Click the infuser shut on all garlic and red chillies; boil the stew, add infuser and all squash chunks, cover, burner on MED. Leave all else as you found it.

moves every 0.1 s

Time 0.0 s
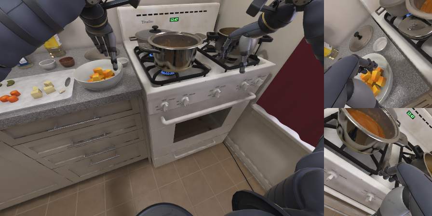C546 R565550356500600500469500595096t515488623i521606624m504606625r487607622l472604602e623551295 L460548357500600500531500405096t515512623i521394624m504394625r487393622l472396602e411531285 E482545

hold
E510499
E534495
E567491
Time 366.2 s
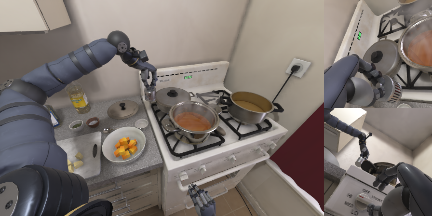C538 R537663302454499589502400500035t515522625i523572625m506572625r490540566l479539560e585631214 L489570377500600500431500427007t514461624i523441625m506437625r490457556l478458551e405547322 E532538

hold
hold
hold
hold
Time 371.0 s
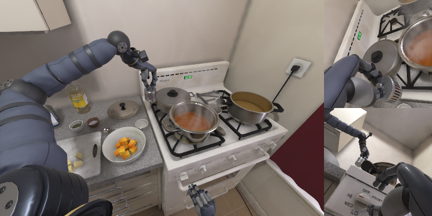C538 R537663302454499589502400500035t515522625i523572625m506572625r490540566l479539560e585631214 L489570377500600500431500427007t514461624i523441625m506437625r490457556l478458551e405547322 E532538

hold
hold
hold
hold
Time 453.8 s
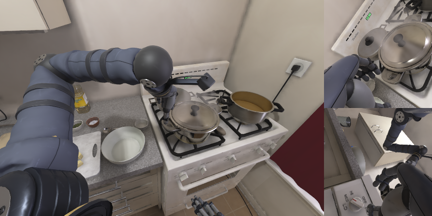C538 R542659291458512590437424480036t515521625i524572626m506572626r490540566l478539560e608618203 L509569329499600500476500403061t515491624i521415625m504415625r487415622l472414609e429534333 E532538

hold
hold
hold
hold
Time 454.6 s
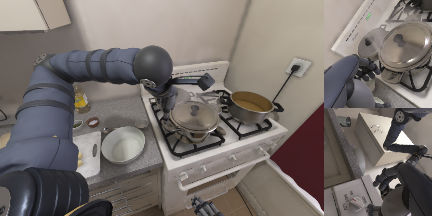C538 R542659291458512590437424480036t515521625i524572626m506572626r490540566l478539560e608618203 L509569329499600500476500403061t515491624i521415625m504415625r487415622l472414609e428534333 E532538

hold
hold
hold
hold
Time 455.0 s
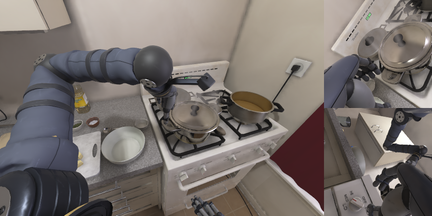C538 R542659291458512590437424480036t515521625i524572626m506572626r490540566l478539560e608618203 L509569329499600500476500403061t515491624i521415625m504416625r487415622l472414609e428534333 E532538

done
